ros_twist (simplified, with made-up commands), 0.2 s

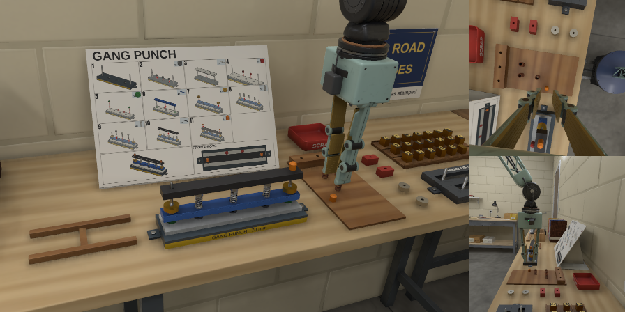R 796 144 89, -1 1 -100, -100 0 1, 32. Camera 142 645 533, 81 -33 -48, -35 -94 6

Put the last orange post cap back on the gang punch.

twist: {linear: {x: 0.005, y: -0.017, z: -0.097}, angular: {x: 0.00, y: 0.00, z: 0.00}}
gripper: {position: 0.032}
